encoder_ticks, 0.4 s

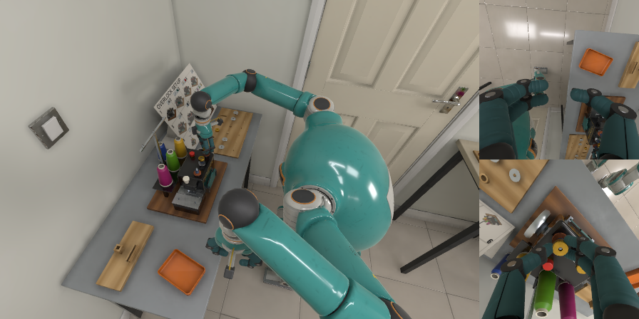R joints 118 43 -66 92 96 -99 -64, 503 -21 183, 0 0 -100, -77 63 0, 14, tips 0 -16 145, 12 15 146, -12 14 146. L joints 104 145 -47 130 -47 103 27, 233 412 313, 1 0 -100, 100 8 1, 30, tips 0 24 129, 12 -23 131, -12 -23 131. Torso joints 368. Base. Camera 179 618 918, 17 -64 -75, -95 -30 4
3391,2537,1295,3100,3143,917,1319,14,0,-16,145,12,15,146,-12,14,146,3228,3696,1513,3526,1512,3217,2351,30,0,24,129,12,-23,131,-12,-23,131,368,0,0,2048

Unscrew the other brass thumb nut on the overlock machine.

3381,2525,1313,3097,3128,901,746,0,0,9,132,12,-4,138,-12,-5,138,3228,3697,1511,3527,1511,3216,2351,30,0,24,129,12,-22,131,-12,-22,131,368,0,0,2048
